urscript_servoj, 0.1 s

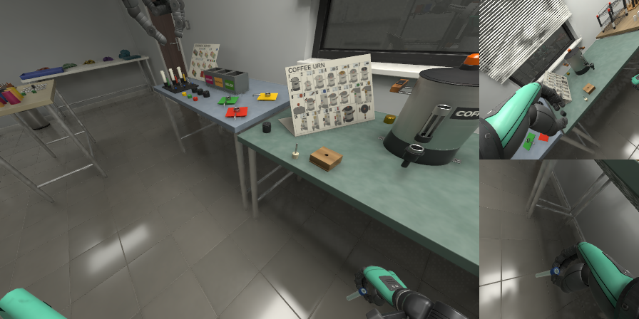R joints 32 60 -60 108 -163 36 -132, 447 -212 529, -1 0 -100, 94 33 -1, 8, tips 15 34 124, 24 59 125, 7 55 125, -10 43 56, -22 42 51. L joints 128 62 -68 75 117 -87 -25, 558 304 1174, 17 -20 -96, -61 74 -26, 20, tips 15 -30 124, 24 -64 126, 7 -64 125, -10 -40 66, -21 -39 59. Torso joints 136. Base. Head 20 24. Camera 207 31 1181, 71 31 -63, 33 -94 -9
servoj([0.5514, 1.0497, -1.0558, 1.8763, -2.8493, 0.6225, -2.3094]) # right
rq_move(235) # right
set_thumb([0.015, 0.034, 0.124]) # right
set_index([0.024, 0.059, 0.125]) # right
set_middle([0.007, 0.055, 0.125]) # right
set_ring([-0.010, 0.043, 0.056]) # right
set_little([-0.022, 0.042, 0.051]) # right
servoj([2.2315, 1.0834, -1.1808, 1.3168, 2.0401, -1.5103, -0.4364]) # left
rq_move(203) # left
set_thumb([0.015, -0.030, 0.124]) # left
set_index([0.024, -0.064, 0.126]) # left
set_middle([0.007, -0.064, 0.125]) # left
set_ring([-0.010, -0.040, 0.066]) # left
set_little([-0.021, -0.039, 0.059]) # left
set_torso([0.136])
set_base([0.000, 0.000, 0.0000])
set_head([0.3494, 0.4243])

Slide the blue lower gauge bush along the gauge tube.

servoj([0.3304, 0.9722, -0.8576, 1.7714, -2.8580, 0.5275, -2.4610]) # right
rq_move(255) # right
set_thumb([0.020, 0.054, 0.117]) # right
set_index([0.021, 0.043, 0.118]) # right
set_middle([0.006, 0.051, 0.123]) # right
servoj([2.2287, 1.0847, -1.1818, 1.3187, 2.0402, -1.5080, -0.4372]) # left
set_index([0.024, -0.064, 0.125]) # left
set_middle([0.007, -0.065, 0.125]) # left
set_little([-0.022, -0.039, 0.058]) # left
set_base([0.000, 0.000, 0.0003])
